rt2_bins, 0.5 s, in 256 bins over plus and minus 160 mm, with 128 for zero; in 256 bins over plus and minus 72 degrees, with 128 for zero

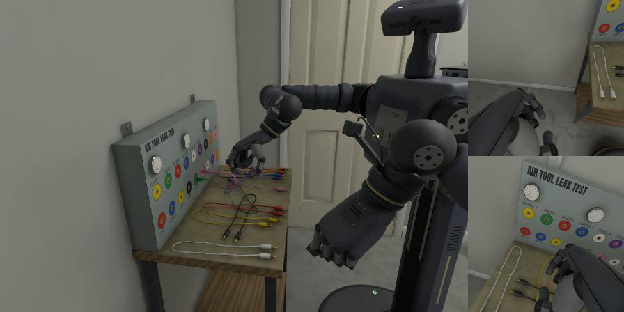R 557 32 1037, 15 29 -95, 88 -47 0, 11, tips 17 29 107, 18 66 108, 7 43 75, -10 40 66, -22 39 60. L 450 365 1039, -22 -39 -89, -94 -17 31, 11, tips 17 -28 106, 18 -65 108, 7 -43 75, -10 -40 66, -22 -39 60. Base. Camera 669 746 1369, -11 -93 -35, -99 14 -5

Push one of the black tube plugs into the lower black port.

0 128 127 128 128 128 128 227 128 128 128 128 128 128 128 128 128 128 128 128 128 128 128 129 127 128 128 128 128 226 128 128 128 128 128 128 128 128 128 128 128 128 128 128 128 128 128 130
